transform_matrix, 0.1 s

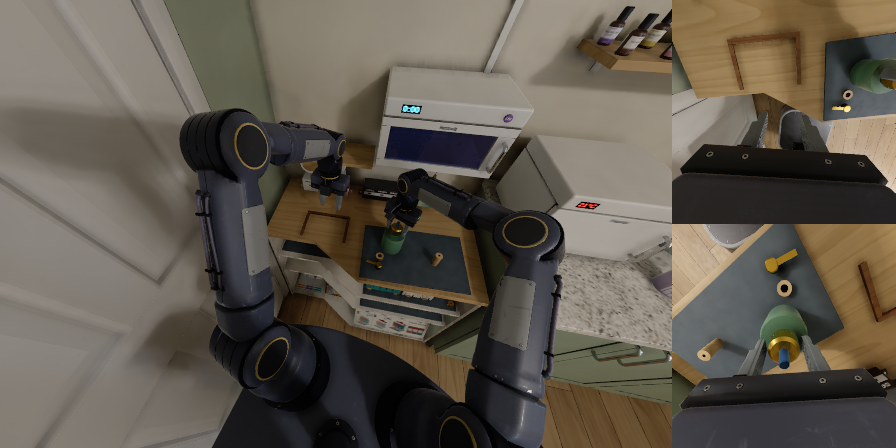R 584 6 129, 0 0 -100, 30 95 0, 51. L 521 239 233, 0 0 -100, 0 -100 0, 46. Base. Camera 44 29 787, 57 23 -79, 37 -93 0
right matrix: -0.953 0.304 -0.003 0.584 0.304 0.953 0.001 0.006 0.003 0.000 -1.000 0.129; gripper: 0.051
left matrix: 1.000 0.000 -0.004 0.521 0.000 -1.000 -0.002 0.239 -0.004 0.002 -1.000 0.233; gripper: 0.046
base: 0.000 0.000 0.000

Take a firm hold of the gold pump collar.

right matrix: -0.993 0.122 -0.004 0.584 0.122 0.993 -0.001 0.005 0.004 -0.002 -1.000 0.128
left matrix: 1.000 0.000 -0.003 0.521 0.000 -1.000 -0.001 0.239 -0.003 0.001 -1.000 0.233
